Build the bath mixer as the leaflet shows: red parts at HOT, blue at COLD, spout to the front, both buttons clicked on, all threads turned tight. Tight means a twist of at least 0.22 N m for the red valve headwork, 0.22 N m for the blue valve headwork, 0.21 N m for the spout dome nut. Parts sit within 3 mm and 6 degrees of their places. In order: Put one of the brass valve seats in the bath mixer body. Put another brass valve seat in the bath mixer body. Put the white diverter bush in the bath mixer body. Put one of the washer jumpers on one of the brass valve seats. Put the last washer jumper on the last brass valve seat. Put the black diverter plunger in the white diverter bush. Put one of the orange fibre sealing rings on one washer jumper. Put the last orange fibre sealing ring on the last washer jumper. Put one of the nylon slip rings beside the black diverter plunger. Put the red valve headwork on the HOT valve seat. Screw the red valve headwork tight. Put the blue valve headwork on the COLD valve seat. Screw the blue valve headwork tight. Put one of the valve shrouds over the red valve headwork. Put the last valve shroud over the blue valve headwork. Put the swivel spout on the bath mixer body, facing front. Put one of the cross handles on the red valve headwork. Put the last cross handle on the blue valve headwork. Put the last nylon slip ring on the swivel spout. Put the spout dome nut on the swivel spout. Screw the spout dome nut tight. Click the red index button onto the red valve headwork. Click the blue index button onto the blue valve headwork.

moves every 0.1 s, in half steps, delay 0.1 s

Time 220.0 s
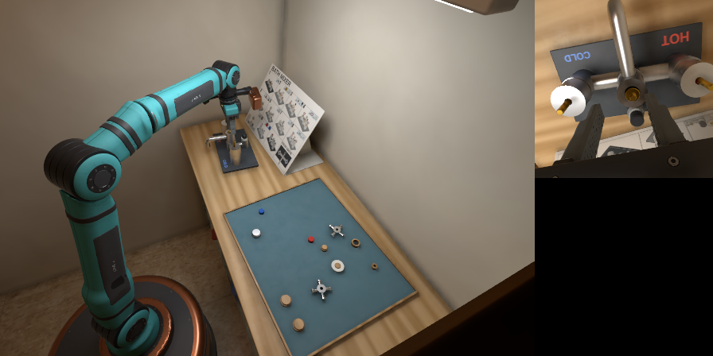C546 R464670485500600500466500594048

R578488398500488500510
R581506394498488499500
R581518395498488499507
R580522395498488499500
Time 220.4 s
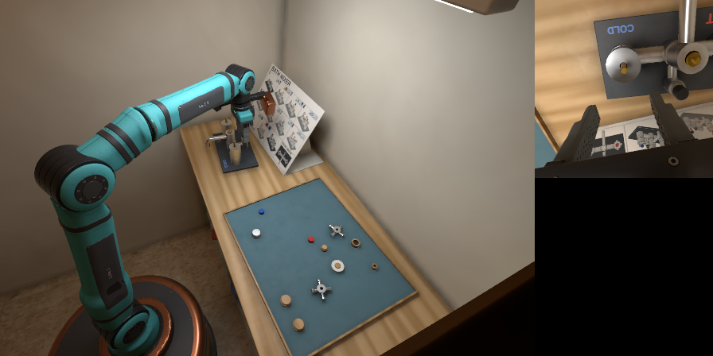C546 R478669468499600500459500591065

R582524396498488499503
R582524397499488497500
R583524398501488498500
R583524399501488498500
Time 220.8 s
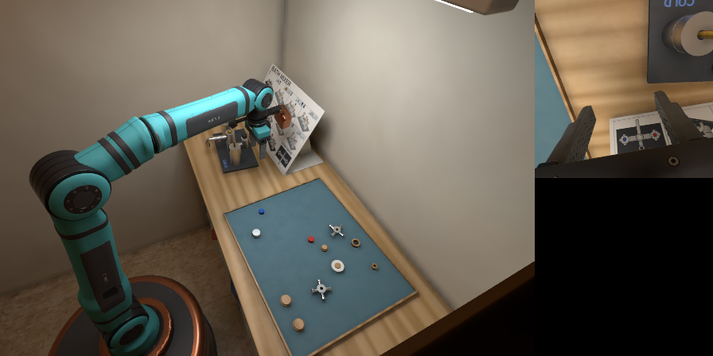C546 R492673450500600500453499588068

R586524399498488499500
R587524402498490499500
R587526403498490499500
R590526402498488499500
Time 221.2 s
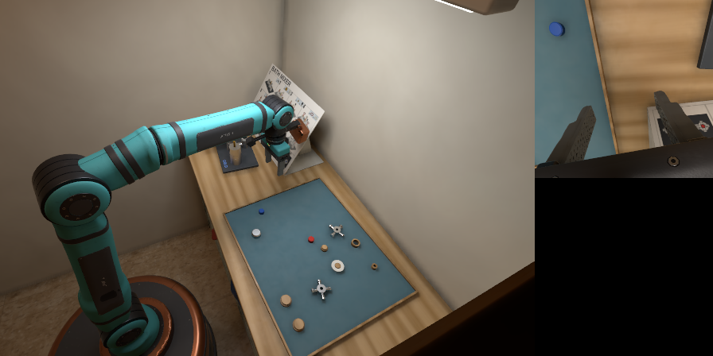C546 R507677433499600501447499585068

R591524404498488499500
R591524404498488499500
R593524406498488499500
R593524406500488497500
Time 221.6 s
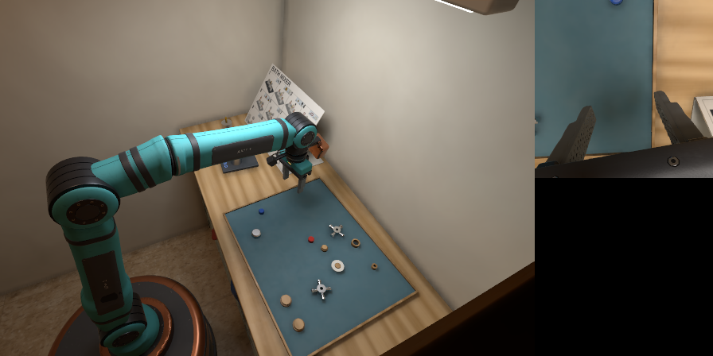C546 R523681416499600500441499581068

R595524408500488497500
R595524409498490499500
R592526410498490499500
R585524415500488500500
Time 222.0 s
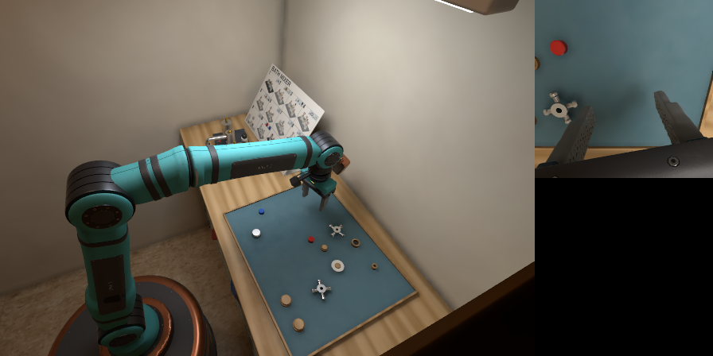C546 R540686400500600500436500576068

R577522424500488500500
R564522436498490499500
R551520449499494499500
R534516466499496499500
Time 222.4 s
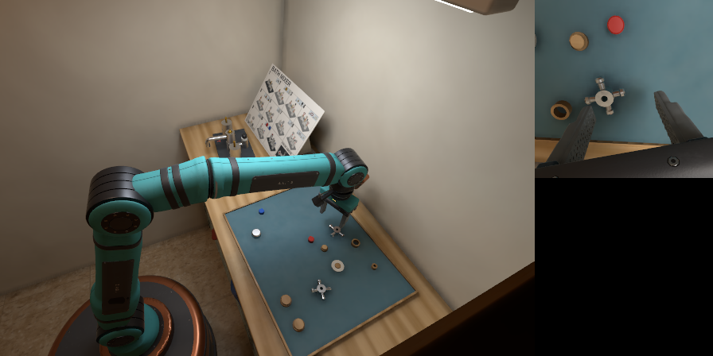C546 R552689388500600500431499572068

R521514478
R508508491
hold
hold
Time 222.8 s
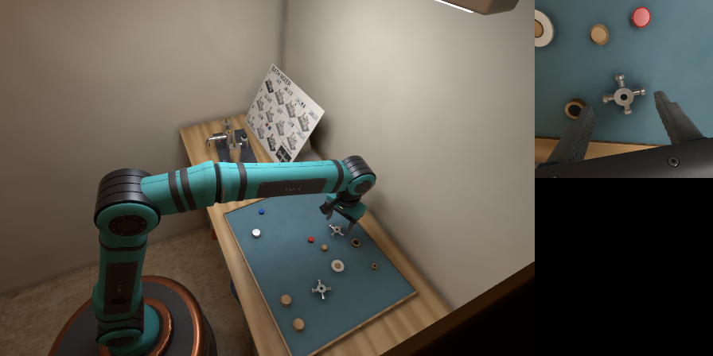C546 R555691385500600500430500572068

R499500501
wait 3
R497510500
R497520500
R497532500
R499538501
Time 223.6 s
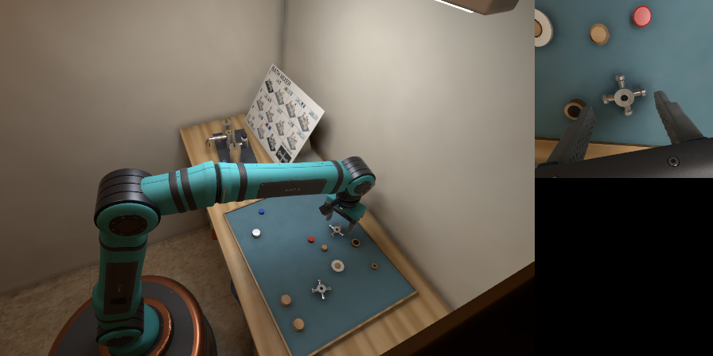C546 R555693385500600500430500572068

R499538501
R499532501
R497524500
R497516500
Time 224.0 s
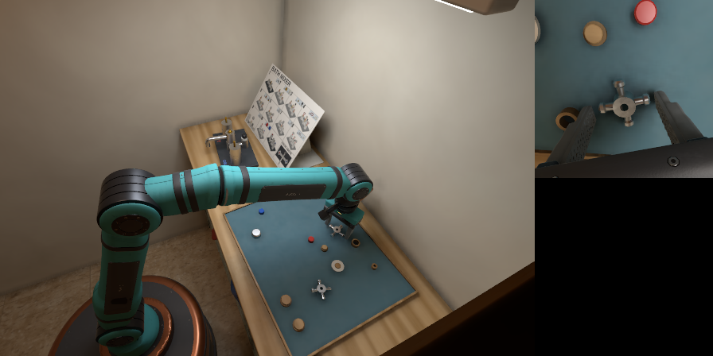C546 R555699385500600500430500572068

hold
hold
hold
R499500501500502500478
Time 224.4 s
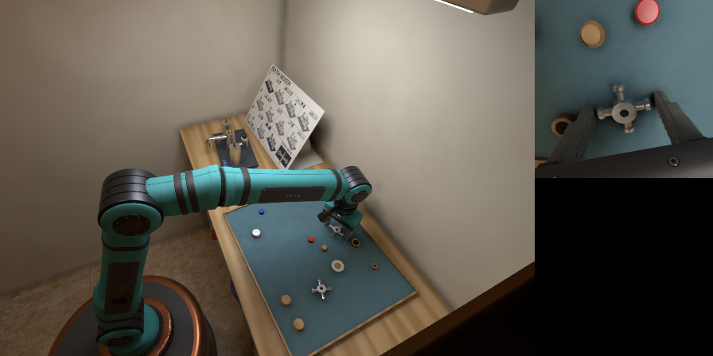C546 R555701385500600500430500572068

hold
hold
hold
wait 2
R497486500
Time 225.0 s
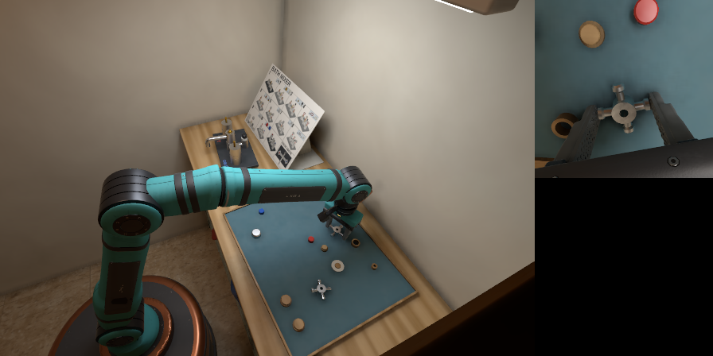C546 R555701385500600500431500572057

R496468502500502500500
R489440509500506500500
R478422518500508500500
R450420539500510500500
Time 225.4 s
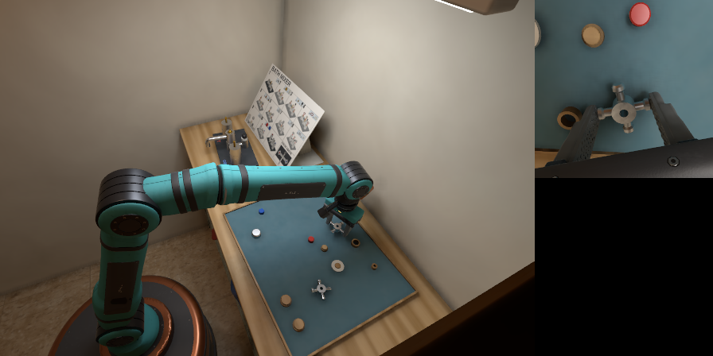C546 R554693386499600500433500574057

R424432561500510500500
R406452583500510500500
R401466595500510500500
R405476600500510500500
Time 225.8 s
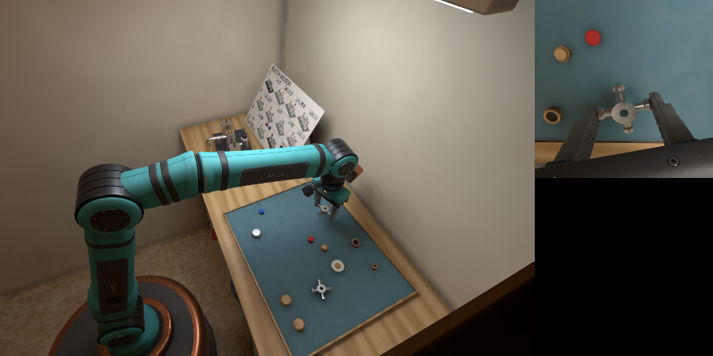C546 R540683398500600500438500578057

R405478603500512500500
R406480605500512500500
R408478606502510501500
R409480607502510501500
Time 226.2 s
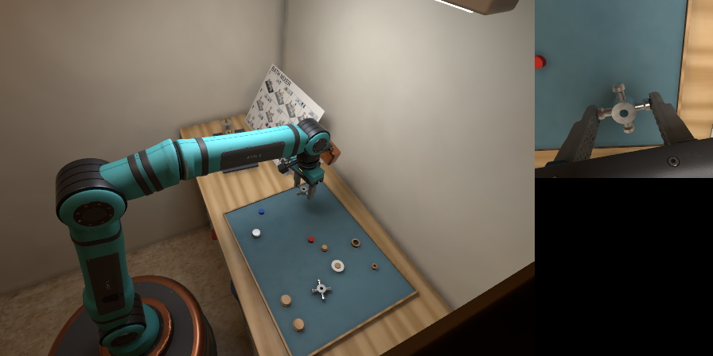C546 R524679416500600499443501582057

R410480608502510501500
R407478609500510500500
R409480610500510500500
R409480611502510501500
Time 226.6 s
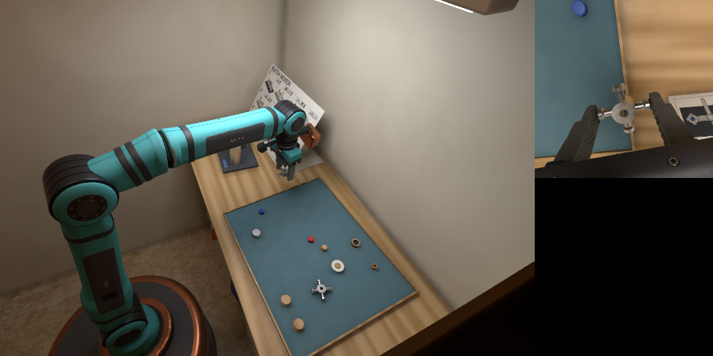C546 R509676435500600499448501585057

R412480610502512501500
R410480610502512501500
R410480610500510500500
R412480609500510500500
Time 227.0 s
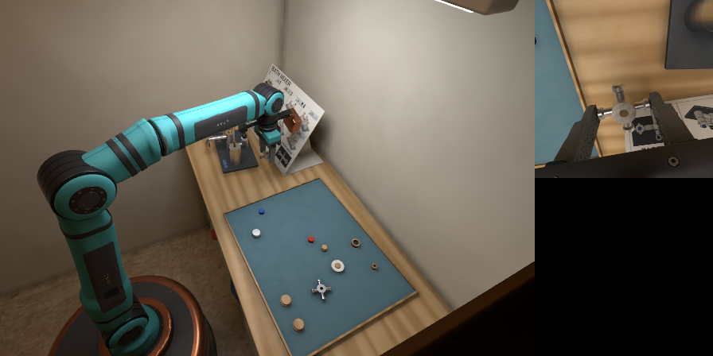C546 R493672454500600500454500589057

R413480610502510501500
R413480611502510501500
R413480611502510501500
R411480611500510500500
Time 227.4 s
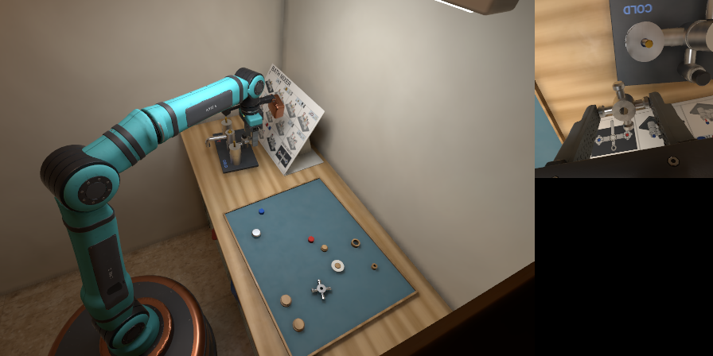C546 R479669472500600500459500591057

R413480612500512500500
R414480613502512501500
R417480613502510501500
R425482611502510501500
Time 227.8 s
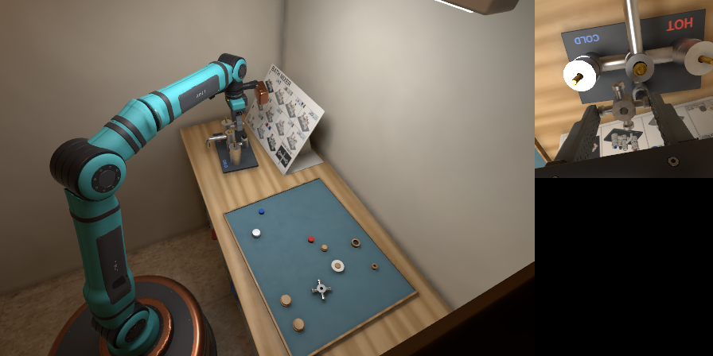C546 R464665492500600500466500594057

R434484604500510500500
R450490588499508502500
R463496572499506502500
R477504547
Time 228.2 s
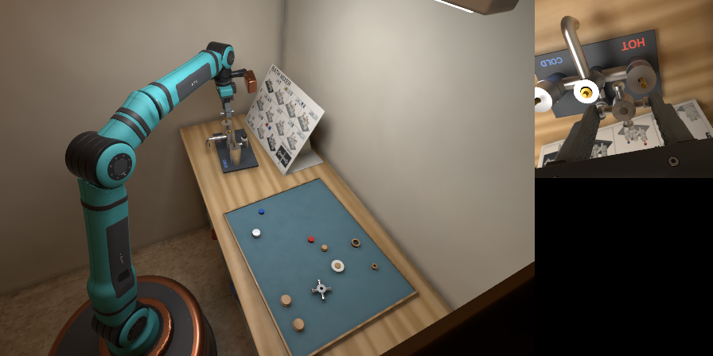C546 R455663508500600499470501595057

R485510527502502501500
R493508510
R497504503
hold
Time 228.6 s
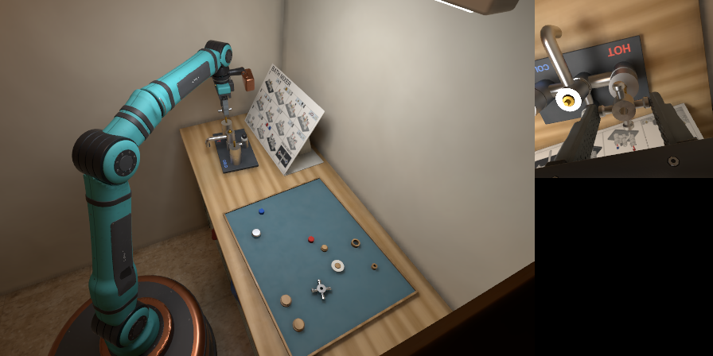C546 R453664512500600500471500596057

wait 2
R499508498
R501516498
R501526498
R500528500
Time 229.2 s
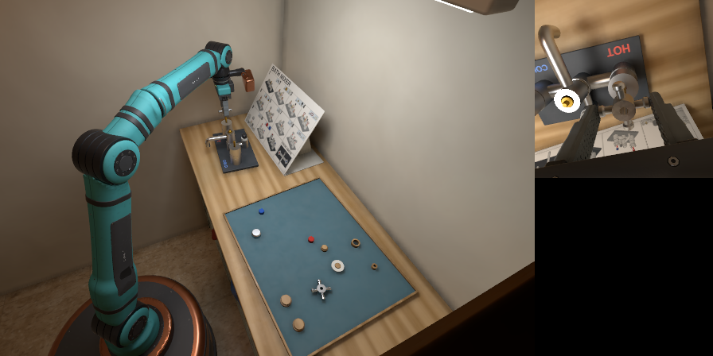C546 R453666512500600500471500596057

R498526499
R498520499
R496514499
R498510499
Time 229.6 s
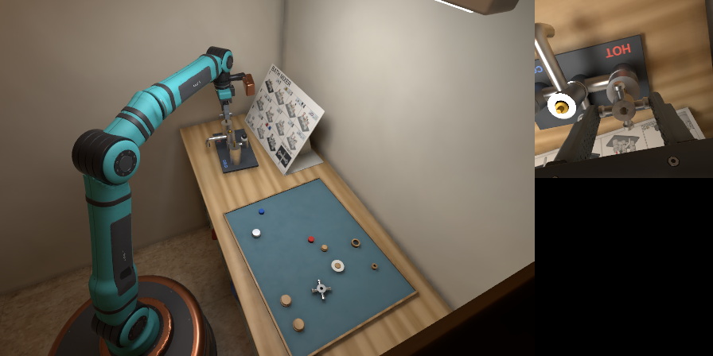C546 R454670512500600500471500596057

hold
hold
hold
R498510499
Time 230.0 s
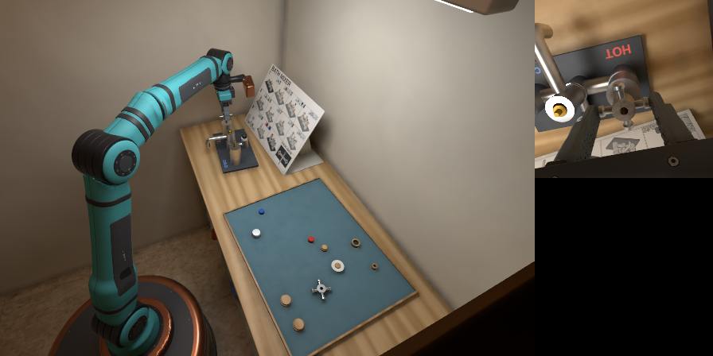C546 R453671512499600500471500596057

R498520499
R498528499
R498528499
R498524499
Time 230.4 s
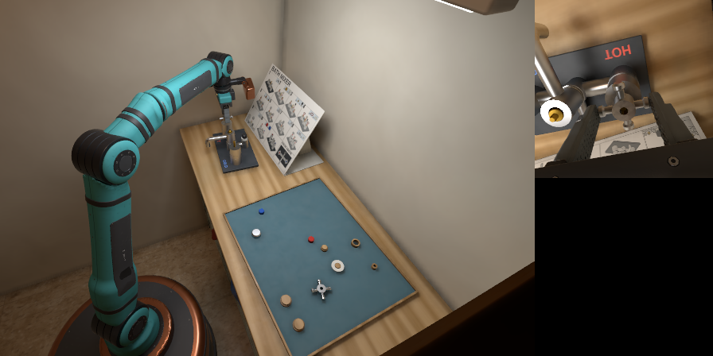C546 R453675512500600500471500596057

R498518499500500500511
hold
hold
hold
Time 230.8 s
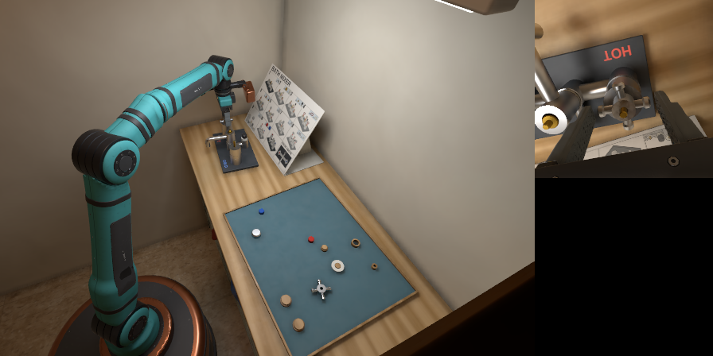C546 R453678512500600500471500596068

R498498499
R498486499
R502470494
R509452476500502500500
R521444452501504498500
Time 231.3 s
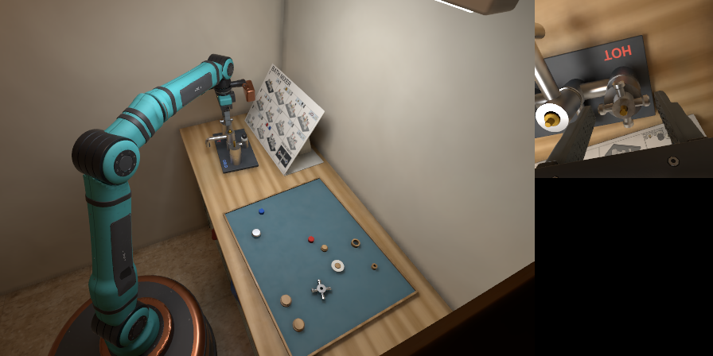C546 R454675511500600500471500596068

R535454418
R546472392500504500500
R556492377500504500500
R556506372500504500500
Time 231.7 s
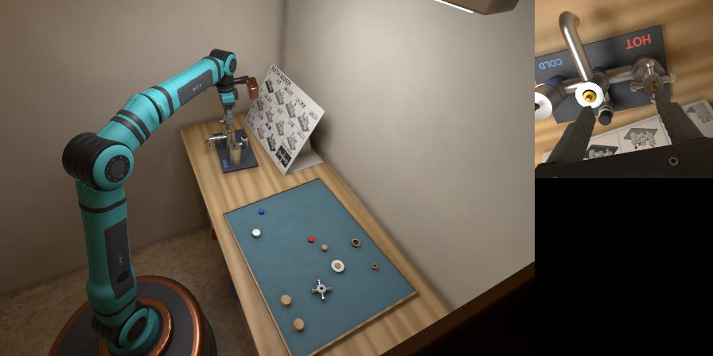C546 R460668497500600500473500596068

R557514373
R557516372498504499500
R558518372
R557518372498504500500
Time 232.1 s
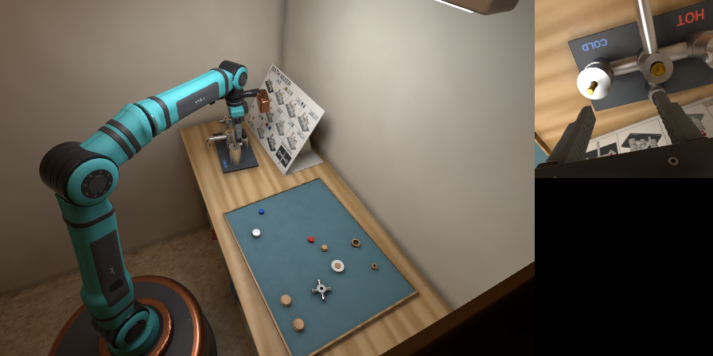C546 R471670475499600501476499597068

R558518372499504498500
R558518372499504498500
R559518372499504498500
R558518374498504500500
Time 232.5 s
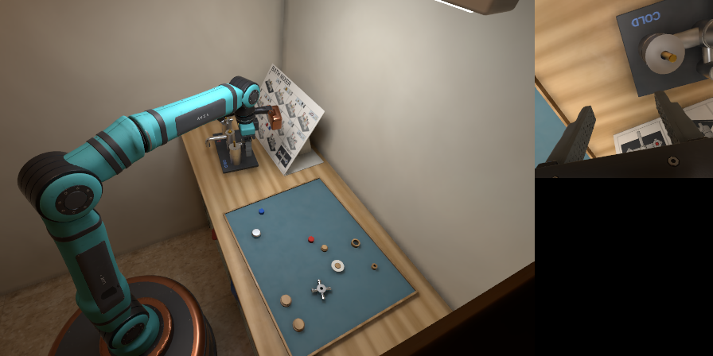C546 R481673453500600500478500597068

R557518373500504500500
R558518375500504500500
R557518373498504498500
R558518373498504498500
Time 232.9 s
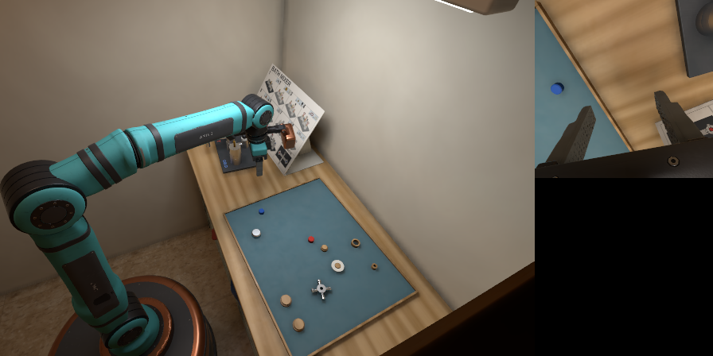C546 R491676431499600501480499598068

R557518373
R558520375498504500500
R560518375498504500500
R559518375498504500500
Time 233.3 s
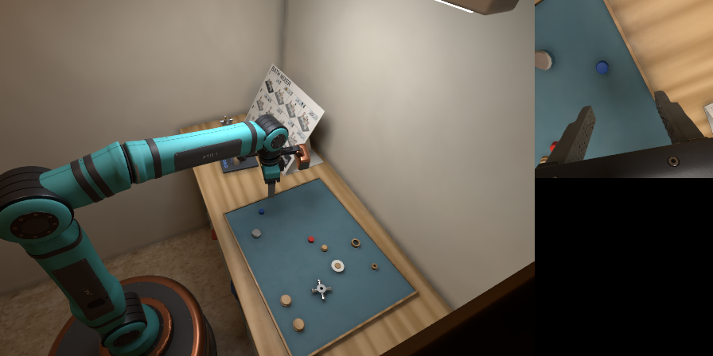C546 R501679409500600501483499598068

R558518372498504500500
R557518374
R559518374498504498500
R560518374498504498500
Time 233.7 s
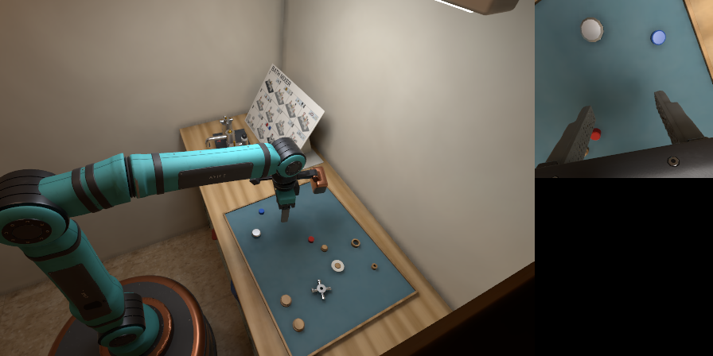C546 R511682387499600501485499599068

R561518374498504498500
R560518373498504500500
R560518373498504500500
R561520375
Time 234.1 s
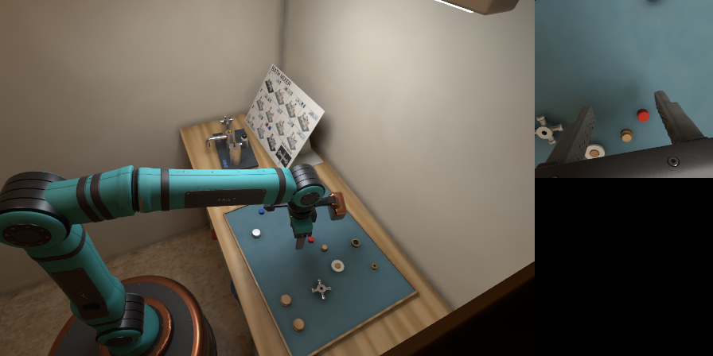C546 R522685365499600501487499599068

R557520382498504500500
R553520391
R544518410
R536516427498502498500
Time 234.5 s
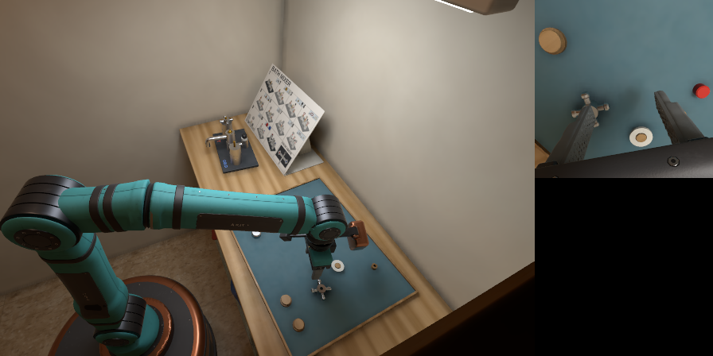C546 R531688345499600501489499599068

R525516452
R515514469
R507510487
R503506494498500500500
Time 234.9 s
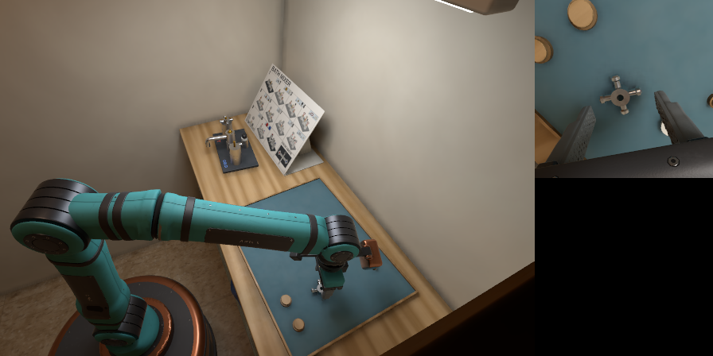C546 R535691336500600501490499600068

R500502500
hold
hold
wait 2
R500502504
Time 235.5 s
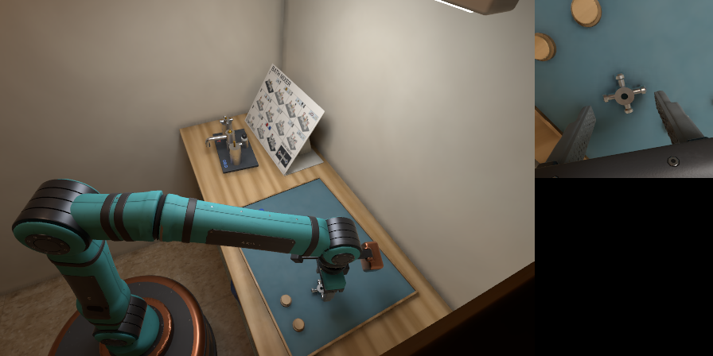C546 R535691336500600500490500600068

hold
hold
hold
R498510502
R498520502
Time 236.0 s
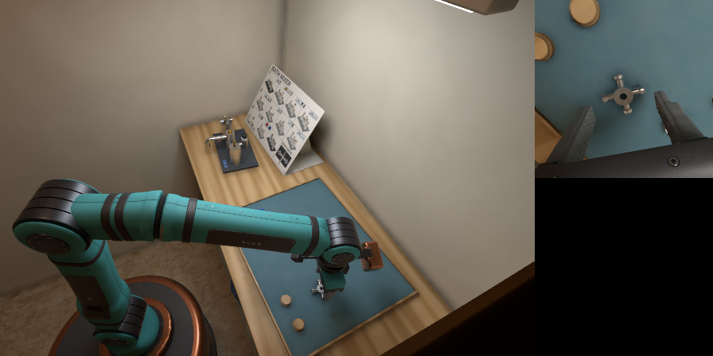C546 R535691336500600500490500600068

R498532500500498500500
R500538500
R500538500
R500534502
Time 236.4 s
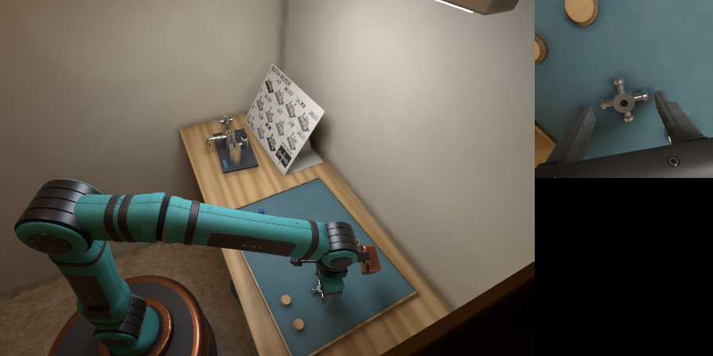C546 R536697336500600500489500599068

R498524502
R498516502
hold
hold
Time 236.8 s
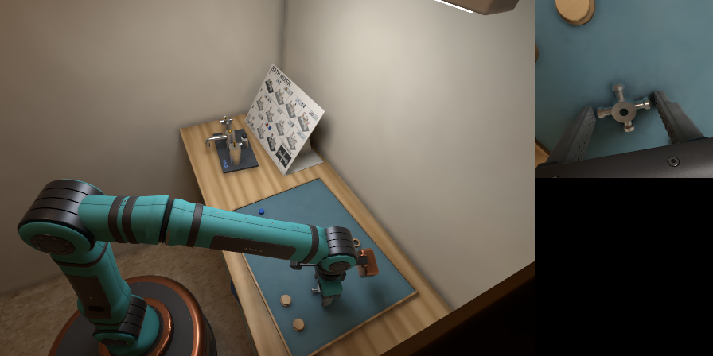C546 R535701336500600500489500599068

hold
R500500502500500500478
hold
hold
hold
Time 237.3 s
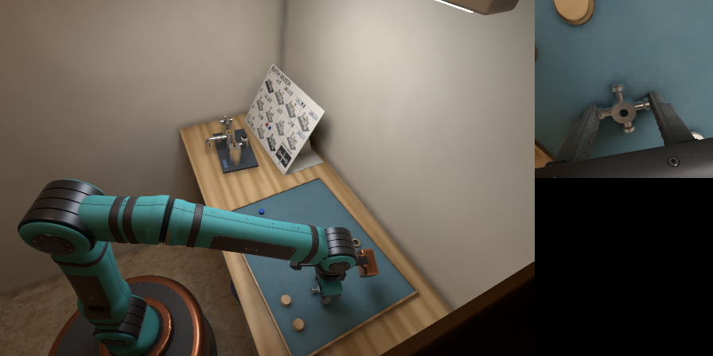C546 R535701336500600500489500599057

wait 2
R495490508
R490480517
R480468540500498500500
R467466563500496500500
R454464590500496500500
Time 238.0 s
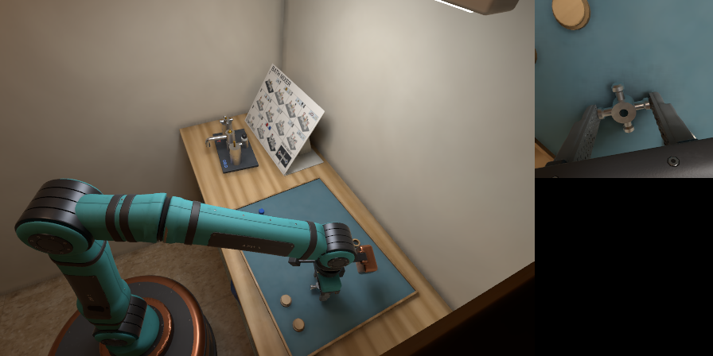C546 R534697340500600500489500599057

R443464606500496500500
R439466615500496500500
R436468619500494500500
R438468619
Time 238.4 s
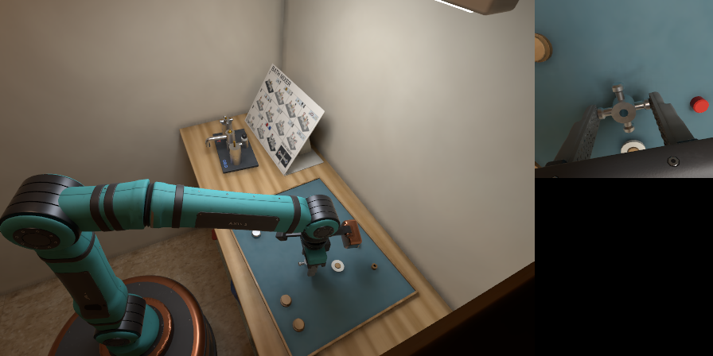C546 R524691357500600499486501599057

R438470620502496500500
R437470620502496500500
R437470620
R436468619502496500500
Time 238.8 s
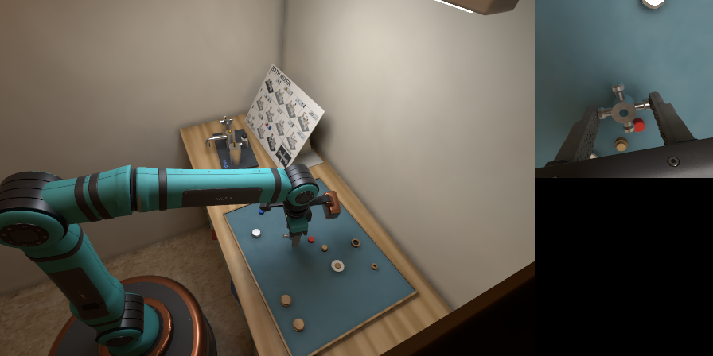C546 R514686378500600499483501599057

R437468621502496500500
R438470621502496502500
R439470621500496502500
R438470621500496502500
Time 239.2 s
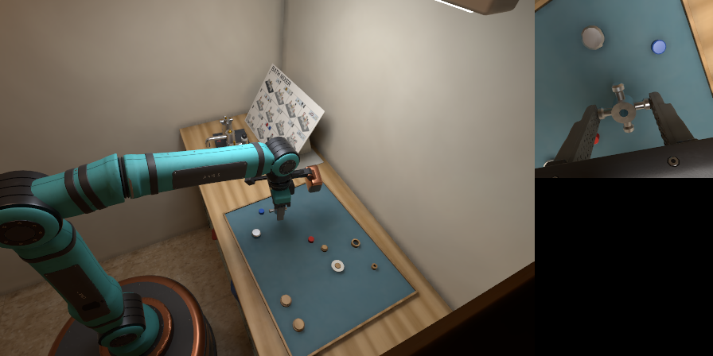C546 R503680398500600500481500598057

R438470620502496500500
R437470620502496500500
R436472620502496500500
R437472622502496500500
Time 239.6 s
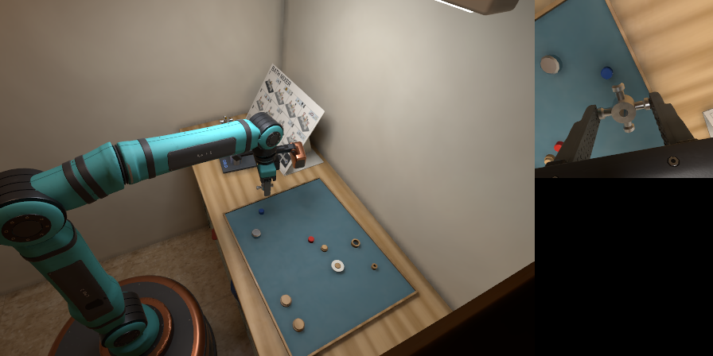C546 R493675418500600500479500598057

R436470621502496500500
R438470621502496502500
R437470621500496502500
R438472621500496502500
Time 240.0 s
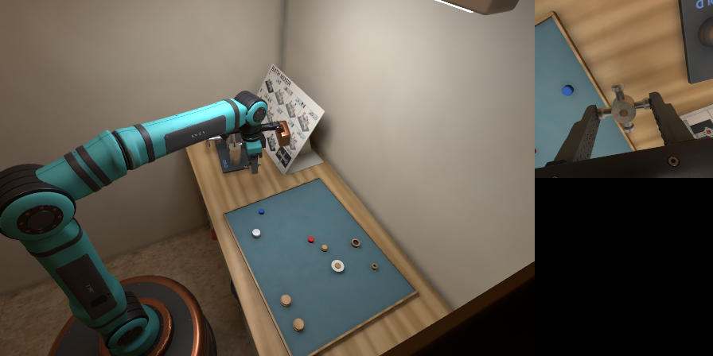C546 R482670439500600500476500597057

R437474621500494500500
R443474613
R446480604502496501500
R455486587
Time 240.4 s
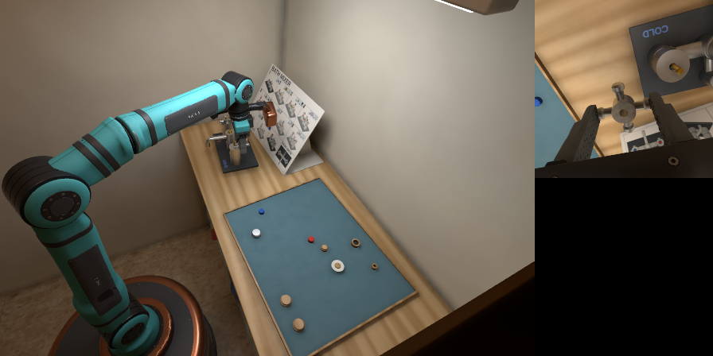C546 R472665459500600499474501596057

R462492570502498501500
R474498547
R484504527
R492506512
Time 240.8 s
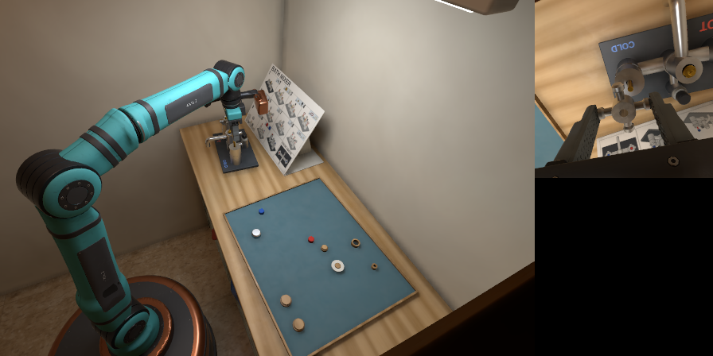C546 R466664470500600500473500596057

hold
hold
hold
R499510502
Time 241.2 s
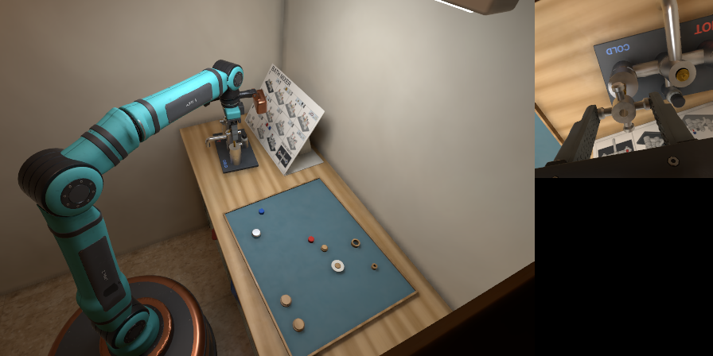C546 R465664471500600500473500596057

R498520501500498500500
R498532499
R498534499
R498530499
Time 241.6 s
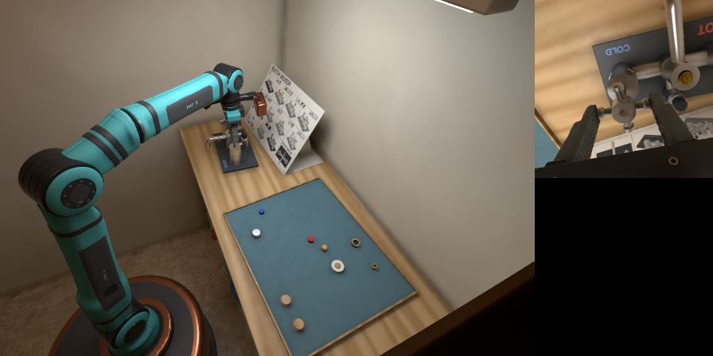C546 R466669471500600500472500596057

R498524501
R498518501
R498512501
hold
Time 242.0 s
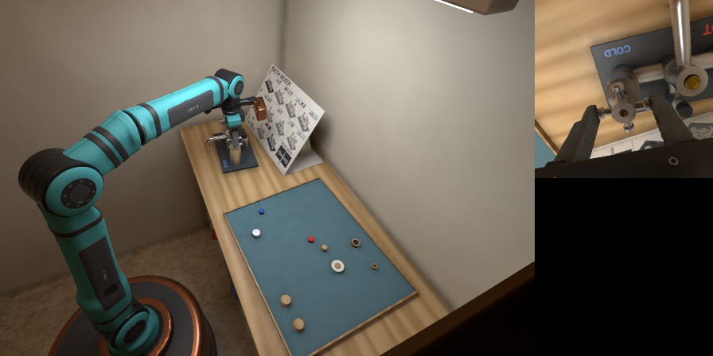C546 R465672471500600500472500596057

hold
hold
R500510500
R500520500
R498530499
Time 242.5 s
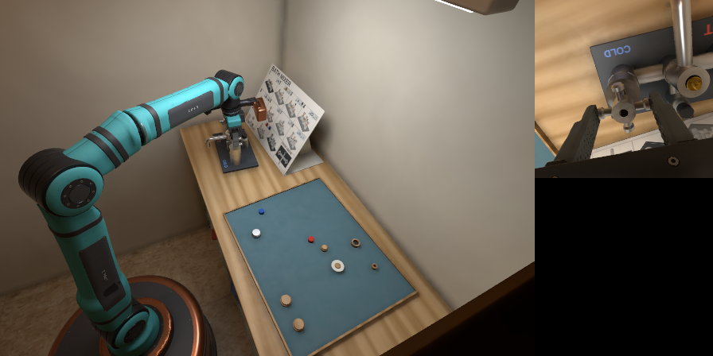C546 R466674471500600500472500596057

R498530501
R498526501
R498518501500500500511
hold
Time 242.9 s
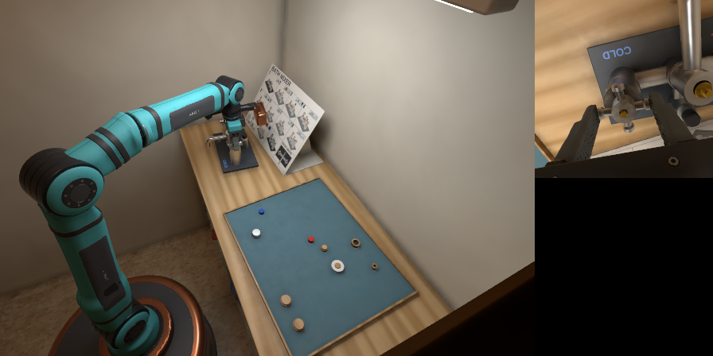C546 R465678471500600500472500596058

hold
R500502500
R500500500
R498488499
R498474499
R508454488
